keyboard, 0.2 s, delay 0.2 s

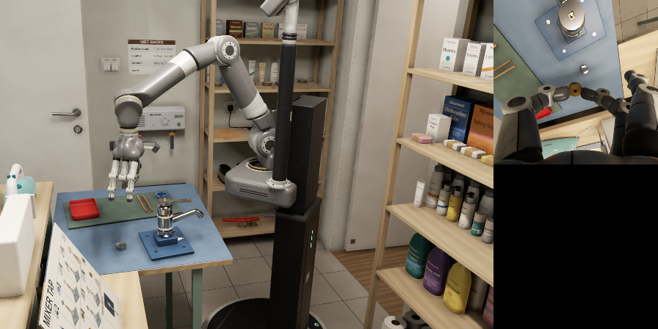R -369 613 1488, 0 100 -3, -10 -3 -99, 17, tips 0 -22 158, 30 95 176, 0 18 160, -30 95 177. Base. Camera 834, 2 33 94, 100 -5 0

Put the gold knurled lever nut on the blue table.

> a17 f40 s1 e14 x15
